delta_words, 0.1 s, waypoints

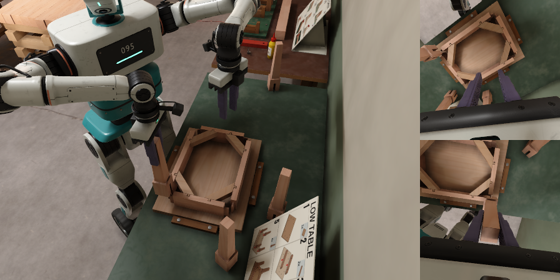R -178 715 603, 0 100 0, -27 0 -96, 32. L 39 672 753, 1 100 0, 63 0 78, 41. Base. Camera 1765, -2 73 68, 100 3 0

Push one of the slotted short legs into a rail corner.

R down 3 tipaway 0 close 31 L right 0 tipaway 0 B500500500
